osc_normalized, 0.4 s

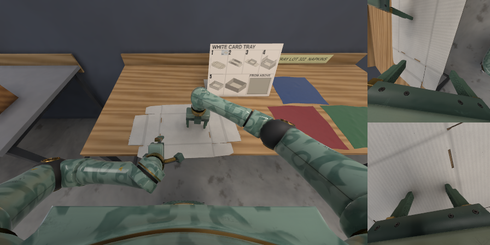R 514 -67 15, 0 0 -100, -8 -100 0, 80. L 344 97 67, 63 0 -78, -78 0 -63, 110. Base. Head 0 54. Camera 136 0 571, 58 0 -81, 0 -100 0

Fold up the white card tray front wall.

[0.000, 0.000, 0.000, 0.000, 0.000, 0.000, -0.45, 0.091, -0.018, -0.134, 0.001, 0.038, 0.052, -1.00, 0.000, 0.000, 0.000, 0.000, 0.000]
